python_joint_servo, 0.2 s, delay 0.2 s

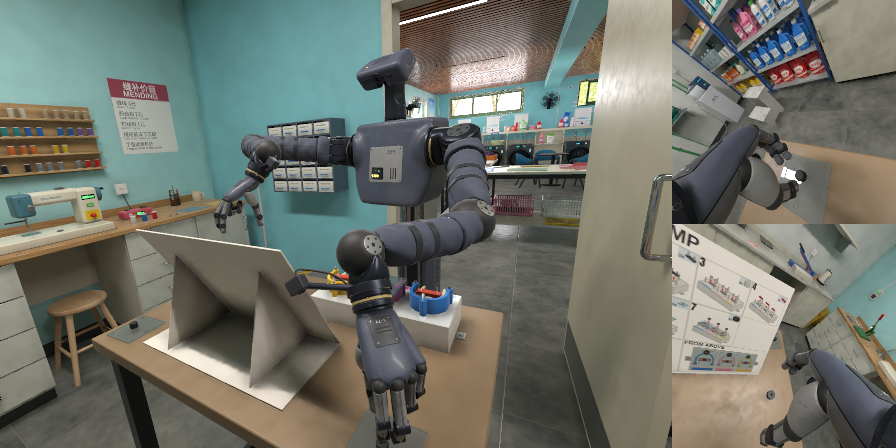R joints 102 50 -100 118 58 -85 91, 538 -217 215, 1 0 -100, 93 -37 1, 88, tips 15 -5 124, 24 98 126, 6 98 125, -10 40 66, -22 39 59. L joints 59 24 -43 52 13 -82 69, 717 360 61, -1 0 -100, -58 -81 0, 29, tips 15 -25 124, 23 -69 125, 6 -69 125, -10 -40 66, -21 -39 60. Torso joints 750. Base. Camera 994 553 415, -72 -65 -25, -65 75 -7
right.servo_j([1.775, 0.879, -1.753, 2.051, 1.021, -1.485, 1.592])
right.gripper.move(0.088)
right.move_thumb(0.015, -0.005, 0.124)
right.move_index(0.024, 0.098, 0.126)
right.move_middle(0.006, 0.098, 0.125)
right.move_ring(-0.010, 0.040, 0.066)
right.move_little(-0.022, 0.039, 0.059)
left.servo_j([1.022, 0.413, -0.742, 0.910, 0.225, -1.426, 1.209])
left.gripper.move(0.029)
left.move_thumb(0.015, -0.025, 0.124)
left.move_index(0.023, -0.069, 0.125)
left.move_middle(0.006, -0.069, 0.125)
left.move_ring(-0.010, -0.040, 0.066)
left.move_little(-0.021, -0.039, 0.060)
torso.move(0.750)
base.move(0.000, 0.000, 0.000)

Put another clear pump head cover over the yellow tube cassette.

right.servo_j([1.774, 0.879, -1.754, 2.053, 1.018, -1.484, 1.594])
right.move_thumb(0.015, -0.004, 0.124)
right.move_index(0.024, 0.097, 0.126)
right.move_middle(0.006, 0.097, 0.125)
right.move_little(-0.021, 0.039, 0.060)
left.servo_j([1.013, 0.408, -0.743, 0.895, 0.221, -1.408, 1.213])
